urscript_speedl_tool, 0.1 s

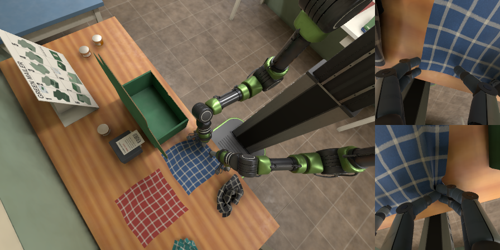R 175 920 232, 0 100 0, -38 0 93, 0, tips 0 -3 139, 12 6 143, -12 8 144. L 270 907 115, 0 100 0, -79 0 62, 65, tips 0 42 145, 12 -40 146, -12 -40 146. Base. Camera 934, 11 94 32, 99 -12 0

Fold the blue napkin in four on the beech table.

speedl(in_tool([0.000, 0.000, 0.000, 0.00, 0.00, 0.00]), a=5) # right
rq_move(255) # right
set_thumb([0.000, 0.000, 0.000]) # right
set_index([0.000, 0.000, 0.000]) # right
set_middle([0.000, 0.000, 0.000]) # right
speedl(in_tool([-0.003, -0.002, 0.012, 0.00, 0.00, 0.00]), a=5) # left
rq_move(122) # left
set_thumb([0.000, 0.000, 0.000]) # left
set_index([0.000, 0.000, 0.000]) # left
set_middle([0.000, 0.000, 0.000]) # left
set_base([0.000, 0.000, 0.00])
